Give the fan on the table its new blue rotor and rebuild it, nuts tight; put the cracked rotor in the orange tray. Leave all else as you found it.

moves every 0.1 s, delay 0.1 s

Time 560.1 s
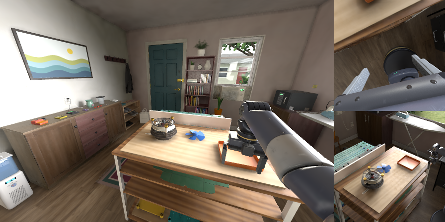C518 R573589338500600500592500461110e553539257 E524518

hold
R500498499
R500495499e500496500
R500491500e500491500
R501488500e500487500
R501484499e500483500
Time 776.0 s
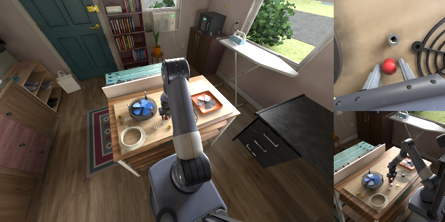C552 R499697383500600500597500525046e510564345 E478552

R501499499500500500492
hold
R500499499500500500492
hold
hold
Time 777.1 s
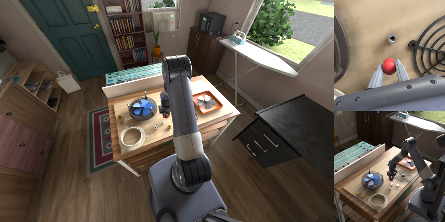C552 R500691383500600500597500525031e511560342 E478552

R500467499
R501467499
R501467499
R501467499
R500467500
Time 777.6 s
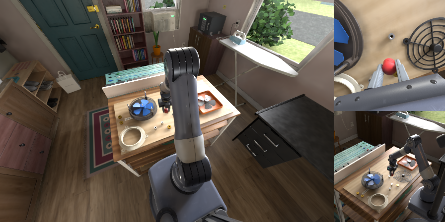C552 R500671383500600500597500525031e513549331 E478552

R500468500
R499469500500497500500
R494474501500489500500
R488482504500478500500
R482490507500466500500
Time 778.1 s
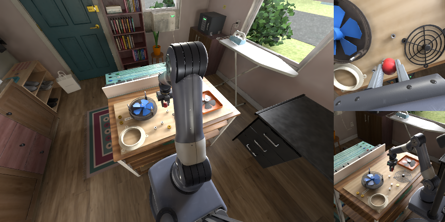C552 R498657383500600500595500531031e515542322 E478552

R477496509500456500500
R475499508500453500500
R475500508500452501500
R475500509500451501500
R474500509501450501500
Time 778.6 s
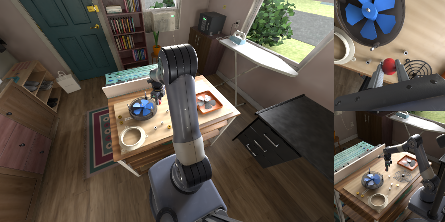C552 R485654388500600500535500594031e509544324 E478552

R475499509501451500500
R475499509501450500500
R474499509500450500500
R475500509500451500500
R474500509500450501500
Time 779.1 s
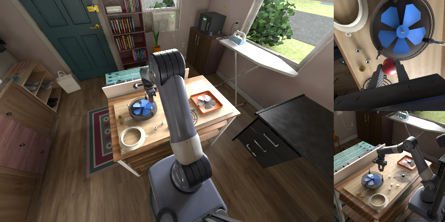C552 R470654393500600500446500584031e502550328 E478552

R475499509500451501500
R475499509500450501500
R475500509501451500500
R476502508501454500500
R480506506500461501500
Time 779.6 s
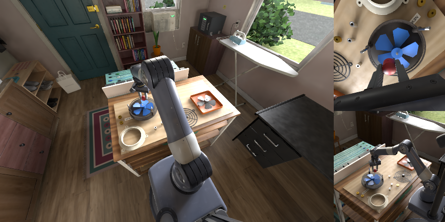C552 R456655398500600500400500507031e495557333 E478552

R487516504500473501500
R494522502501486500500
R499520501501494500500
R501513499
R501506499
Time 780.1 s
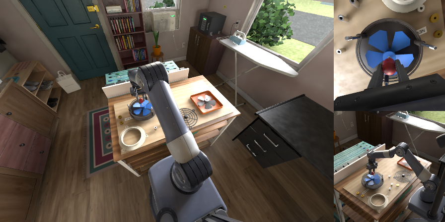C552 R451664400500600500404500472031e490564336 E478552

hold
hold
hold
R501502500
R501505500
R501509500
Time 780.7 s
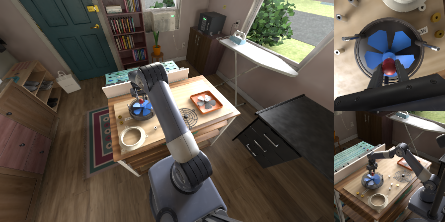C552 R451666400500600500404500472031e489565337 E478552

R501511500
R501512499
R501512499
R501509499
R501506499
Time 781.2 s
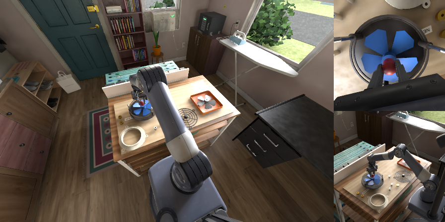C552 R451672400500600500404500472031e488568339 E478552

R501503499
hold
hold
R501501500500505500504
R501501500500513500500
R501501500500525500500
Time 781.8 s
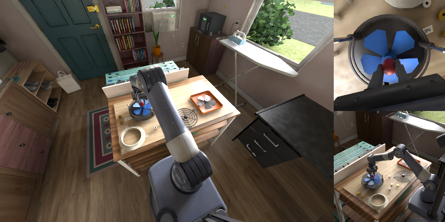C552 R450673400500600500403500475031e488569339 E478552

R501501500500537500500
R501501500500546500500
R501501500500552500500
R501501500500555500500
R500501500500556500500
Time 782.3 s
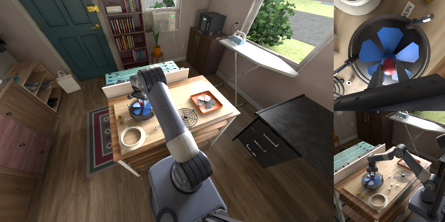C552 R451673400500600500410500544031e488569340 E478552

R500501500500556500500
R500501500500555500500
R500501500500556500500
R500501500500556500500
R500501501500555500500
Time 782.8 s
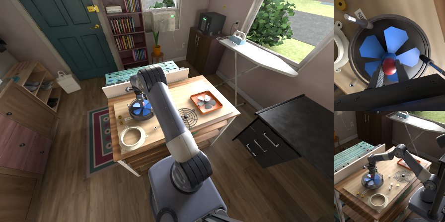C552 R451673400500600500492500600031e488569340 E478552

R500501501500555500500
R500501501500555500500
R500501501500555500500
R500501501500556500500
R500501501500555500500
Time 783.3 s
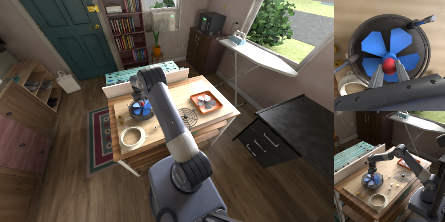C552 R451673400500600500581500558031e488569340 E478552

R500501501500555500500
R501501501500557500500
R501501501500556500500
R501501501500555500500
R501501501500555500500
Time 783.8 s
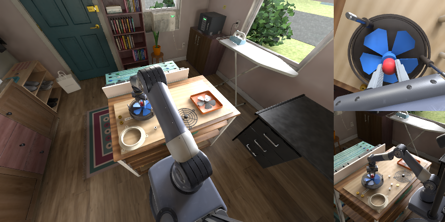C552 R450673400500600500595500469031e488569340 E478552

R501501501500555500500
R501501501500556500500
R501501501500556500500
R502501501500556500500
R502501501500554500500
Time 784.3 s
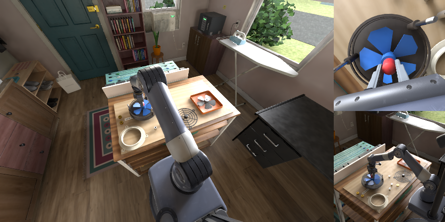C552 R450673400500600500512500401031e488569340 E478552

R502501500499554500500
R502501500499550500500
R501501500499531500500
R501501500500512500500
hold
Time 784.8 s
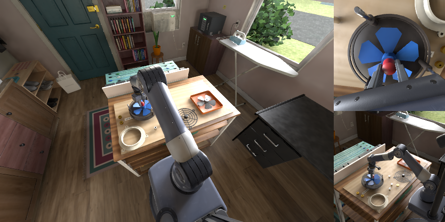C552 R450673400500600500433500426031e488569340 E478552

hold
R501501500500500500510
hold
hold
hold
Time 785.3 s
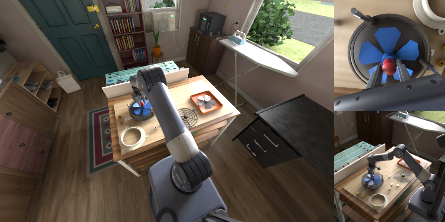C552 R450674400500600500431500427040e488569340 E478552

R501499499500497500500
R501499499500479500500
R501499499500458500500
R501499499500448500500
R501499500500446500500
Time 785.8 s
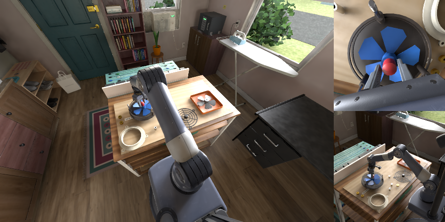C552 R450674400500600500449500414041e488569339 E478552

R501499500500445500500
R501499499500444500500
R501499499500444501500
R501499499500446501500
R501499500500446500500
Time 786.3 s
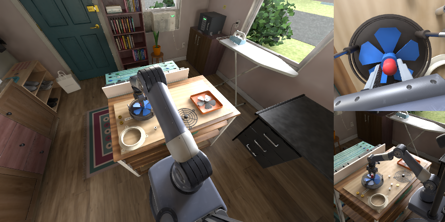C552 R450674400500600500556500417041e488569339 E478552

R501499500500444500500
R501499499500444500500
R501499499500446500500
R501499499500446500500
R501500500500445500500
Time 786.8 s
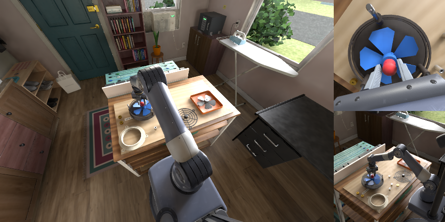C552 R451674400500600500600500505041e488569339 E478552

R501499500500445500500
R501499499500445500500
R501499499500444500500
R501499499500444501500
R501499499500446501500
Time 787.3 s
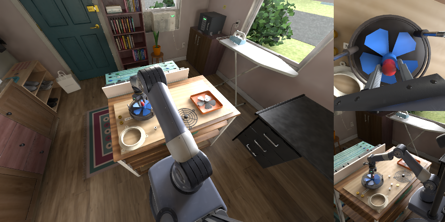C552 R451674400500600500546500589041e488569340 E478552

R501499500501446500500
R501499500501444500500
R501499499500445500500
R501499499500446500500
R501500499500446500500
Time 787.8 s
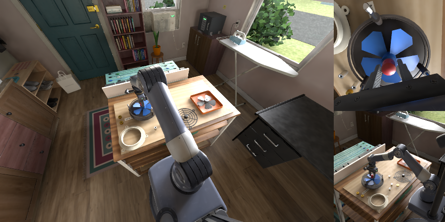C552 R451674400500600500447500585041e488569339 E478552

R501499499500445500500
R501499500500445500500
R500499500500446501500
R501499499500451501500
R501499499500469500500
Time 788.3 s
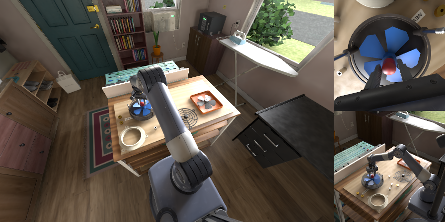C552 R450674400500600500400500499041e488569340 E478552

R501499499501488500500
hold
hold
R501499500500501500494
hold
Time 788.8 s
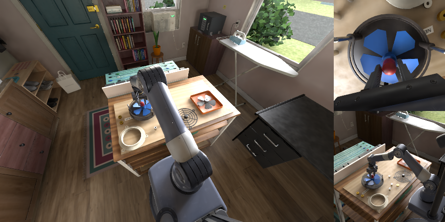C552 R451674400500600500404500472041e488569339 E478552

R501500499500500500494
R501500499500500500494
R501500499500500500494
hold
R501500499500503500494
R501500499500522500500
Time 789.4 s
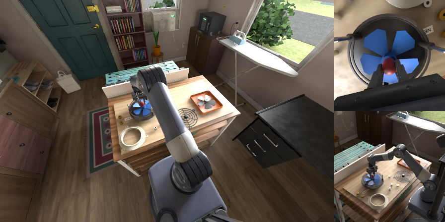C552 R450674400500600500404500472031e488569339 E478552

R501500499500542500500
R501500499500552500500
R501500499500554500500
R500500499500555500500
R500500499500555500500
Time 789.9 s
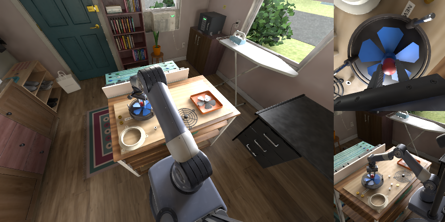C552 R451674400500600500410500543031e488569339 E478552

R500500500500555500500
R500500500500554500500
R500500500500555500500
R499500500500556500500
R499500500500556500500
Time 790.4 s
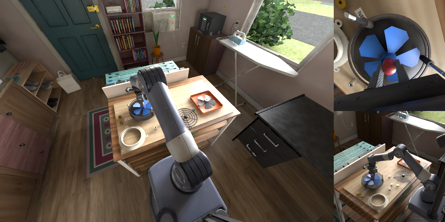C552 R451674400500600500490500600031e488569340 E478552

R499500501500555501500
R499500501500554501500
R500500501500555500500
R500500502500555500500
R500500502500556500500
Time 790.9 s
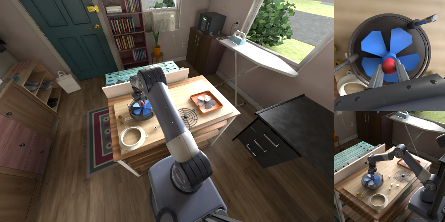C552 R451674400500600500581500559031e488569340 E478552

R500500502501554500500
R500500502501555500500
R501500502501556500500
R501500502501555500500
R501500502500555500500
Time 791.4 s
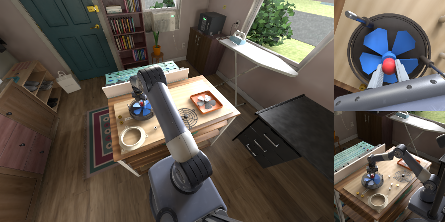C552 R450674400500600500592500460031e488569340 E478552

R502500502500555500500
R502500502500555499500
R502500501500555499500
R502500501500556499500
R502500501500554499500
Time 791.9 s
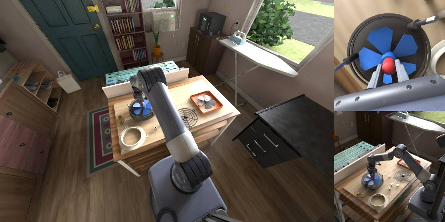C552 R450674400500600500512500401031e488569340 E478552

R502500500500554500500
R502500500500549500500
R502500500500531500500
R502500500500511500500
hold
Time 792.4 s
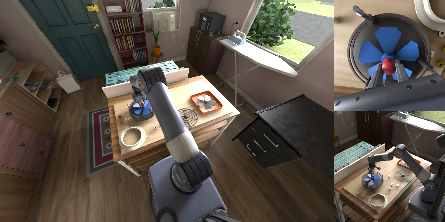C552 R450674400500600500432500427031e488569339 E478552

hold
R502500500500499500510
hold
hold
R501498499500500500500
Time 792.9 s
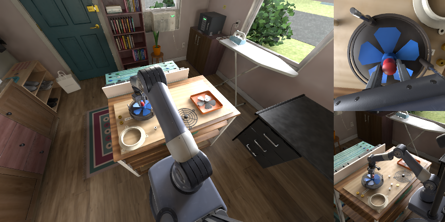C552 R451674400500600500431500428040e488569340 E478552

R501498499500496500500
R500499499500478500500
R500500499500459500500
R501499499500448500500
R501499500500446500500
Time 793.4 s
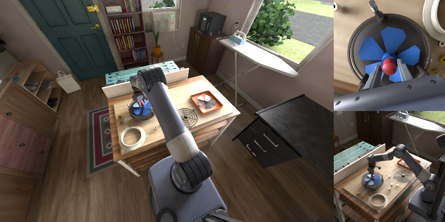C552 R450674400500600500457500410041e488569340 E478552

R501499500500446500500
R501499499500444500500
R501499499500444501500
R501499500500445501500
R501499500500444500500
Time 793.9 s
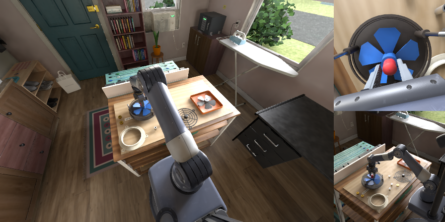C552 R451674400500600500555500417041e488569339 E478552

R501499499500444500500
R501499499500445500500
R501499500500446500500
R501499500500445500500
R501500499500445500500
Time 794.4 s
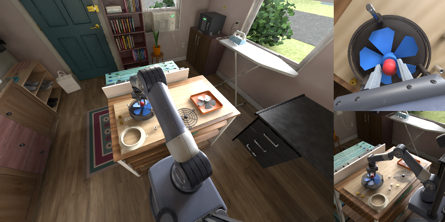C552 R451674400500600500600500506041e488569340 E478552

R501500499500445501500
R501499499500446501500
R501499499500444500500
R501499499501445500500
R500499500501445500500
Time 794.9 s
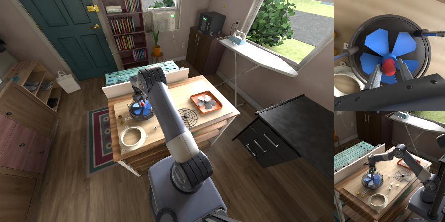C552 R451674400500600500555500583041e488569340 E478552

R501499500500446500500
R501500499500446500500
R501499499500445500500
R501499499500445500500
R501499500500444500500
